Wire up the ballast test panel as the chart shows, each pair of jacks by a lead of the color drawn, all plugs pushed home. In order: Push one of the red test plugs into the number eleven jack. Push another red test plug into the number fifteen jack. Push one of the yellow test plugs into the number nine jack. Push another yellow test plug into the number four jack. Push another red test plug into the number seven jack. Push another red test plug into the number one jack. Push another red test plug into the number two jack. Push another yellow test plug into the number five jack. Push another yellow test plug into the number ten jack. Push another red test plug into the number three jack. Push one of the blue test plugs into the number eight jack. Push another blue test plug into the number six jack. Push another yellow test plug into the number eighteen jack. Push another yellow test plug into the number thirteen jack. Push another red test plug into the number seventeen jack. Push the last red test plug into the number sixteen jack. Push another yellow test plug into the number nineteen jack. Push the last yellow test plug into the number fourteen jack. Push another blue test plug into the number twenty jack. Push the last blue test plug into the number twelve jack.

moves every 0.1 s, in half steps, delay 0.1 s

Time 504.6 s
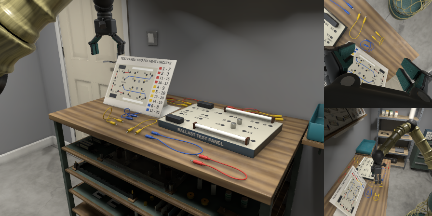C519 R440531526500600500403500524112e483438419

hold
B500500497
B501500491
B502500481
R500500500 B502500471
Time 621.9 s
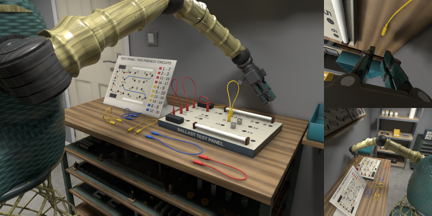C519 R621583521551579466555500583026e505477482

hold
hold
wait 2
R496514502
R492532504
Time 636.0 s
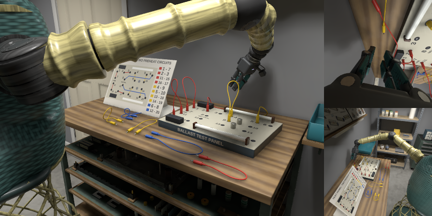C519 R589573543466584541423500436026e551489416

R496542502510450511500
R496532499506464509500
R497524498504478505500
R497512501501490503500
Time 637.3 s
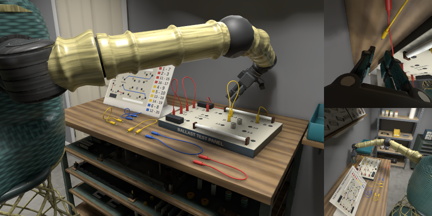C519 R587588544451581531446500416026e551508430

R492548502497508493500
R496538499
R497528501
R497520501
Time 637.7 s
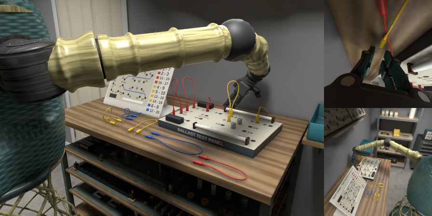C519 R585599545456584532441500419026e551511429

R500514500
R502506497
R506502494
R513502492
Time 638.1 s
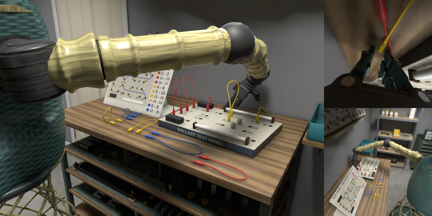C519 R585602544456584532441500419026e551513429

R517502489
R518502488
R515502488
R510502492
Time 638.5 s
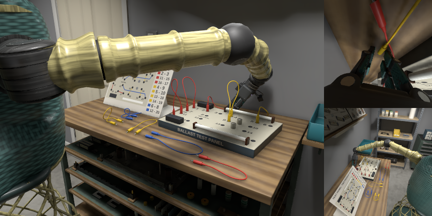C519 R588602543456584532441500419026e551514429

R505502496
hold
R501502498
hold
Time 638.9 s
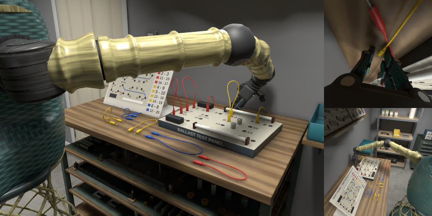C519 R589602541456584532441500419026e552514429

hold
hold
hold
hold
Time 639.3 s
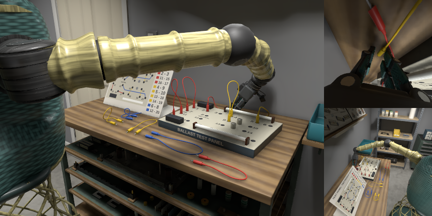C519 R590602541456584532441500419026e552514428

R505496492500514500500
R508492484500524500474
R504490486500518500500
hold
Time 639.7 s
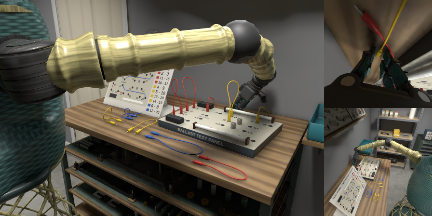C519 R591602539460584537433500426014e553512424

hold
hold
hold
hold
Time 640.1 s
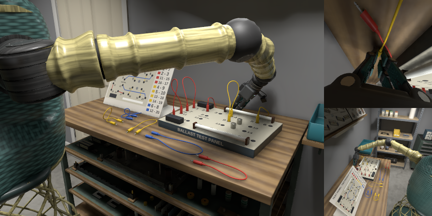C519 R591601539460584537432500427011e553510423

hold
hold
hold
hold
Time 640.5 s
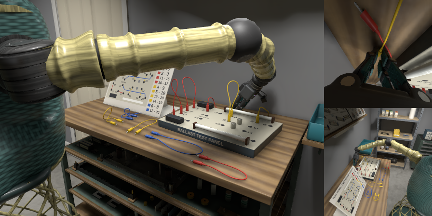C519 R591601539460584537432500427011e553510423

hold
hold
R499484502
R499466502499498497500
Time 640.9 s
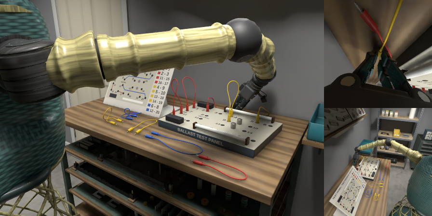C519 R591601539460584537432500427011e553510423

R497438501494490494500
R494416498489478488500
R492402502484464477500
R490400501479454470500e469426540
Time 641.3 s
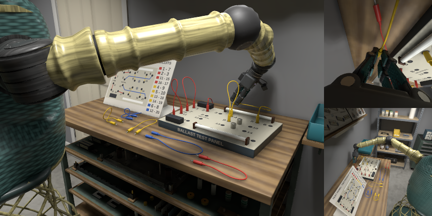C519 R590589539461587531438500421011e552502424

R488400490480448465500e470418528
R489404473484448463500
R489412452486448462500
R490424431492448461500
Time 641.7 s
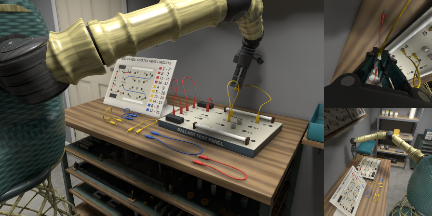C519 R588566535481598506475501403011e546484428

R491436415495448461500
R490446405499448461500e490422388
R490460398502448461500e494440367
R492474392505448463500
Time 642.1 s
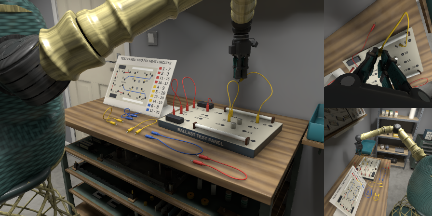C519 R586553517510599503514501401011e543464409

R494490389509448465500
R496506390513450466500
R498520398517454470500e498534331
R498530408516456475500e497554340
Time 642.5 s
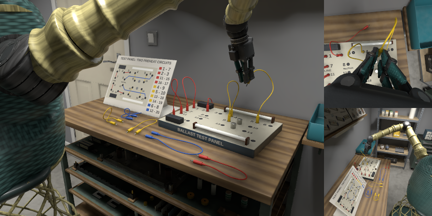C519 R585552493533592520551500414011e541458375

R501552422519456474500e496568356
R504574440524454475500e495570377
R505590460526454479500e495562413
R505598482524458482500e504570443
